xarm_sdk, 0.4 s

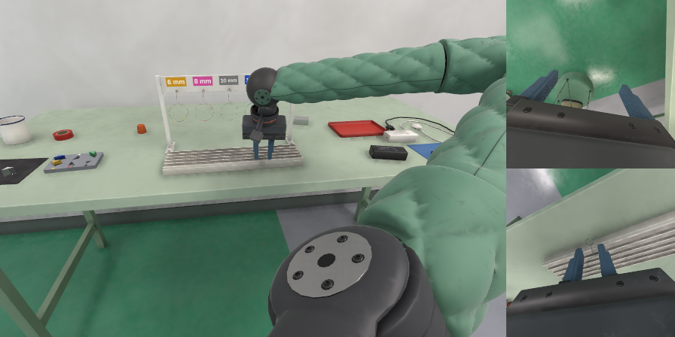R 378 -684 58, 11 -24 -96, 90 44 0, 26. L 677 -73 162, 0 0 -100, 0 -100 0, 110. Camera 99 -85 407, 39 -76 -52, -89 -46 0
right.set_servo_cartesian([377.7, -683.7, 58.2, -179.9, 15.2, 116.2])
right.set_gripper_position(203)
left.set_servo_cartesian([677.3, -72.8, 161.9, -179.9, 0.1, 0.0])
left.set_gripper_position(850)

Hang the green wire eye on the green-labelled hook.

right.set_servo_cartesian([377.8, -684.1, 53.6, -179.9, 15.1, 116.2])
left.set_servo_cartesian([677.2, -73.0, 162.1, -179.9, 0.1, 0.0])
